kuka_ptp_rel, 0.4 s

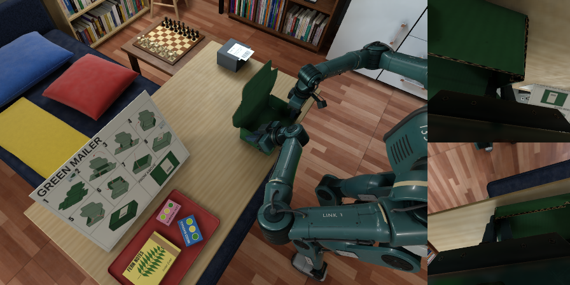R joints 62 33 -72 101 -113 96 -115, 441 -123 851, 0 0 -100, 2 100 0, 9. L joints 66 33 -91 110 -161 76 -93, 524 84 867, 73 -3 -68, 2 100 -2, 9. Torso joints 383. Base. Camera 322 618 1704, 30 -44 -85, -82 -57 0

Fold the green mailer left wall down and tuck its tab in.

R: PTP_REL {A1 -0.11, A2 0.11, A3 0.08, A4 -0.13, A5 0.14, A6 -0.23, A7 -0.20}
R: GRIP(21.0)
L: PTP_REL {A1 -1.31, A2 -0.38, A3 -0.91, A4 -1.63, A5 -1.66, A6 -1.63, A7 0.63}
L: GRIP(0.0)
